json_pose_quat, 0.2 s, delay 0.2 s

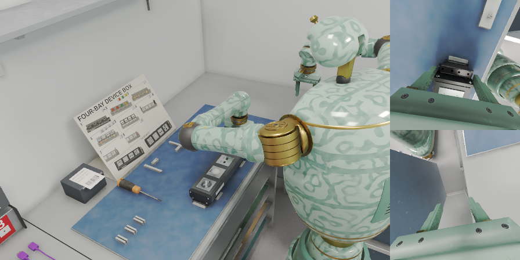R 499 -356 119, 0 -1 -100, 90 43 0, 61. L 459 70 50, -1 1 -100, -90 -43 0, 85. Base. Camera -416 778 904, 72 -41 -56, -54 -84 -8
{"right": {"position": [0.499, -0.356, 0.119], "rotation": [0.002, 0.535, 0.845, -0.004], "gripper": 0.061}, "left": {"position": [0.459, 0.070, 0.050], "rotation": [0.001, -0.847, 0.532, 0.004], "gripper": 0.085}, "base": [0.000, 0.000, 0.000]}

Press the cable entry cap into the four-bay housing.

{"left": {"position": [0.459, 0.070, 0.052], "rotation": [0.001, -0.847, 0.532, 0.005], "gripper": 0.096}}
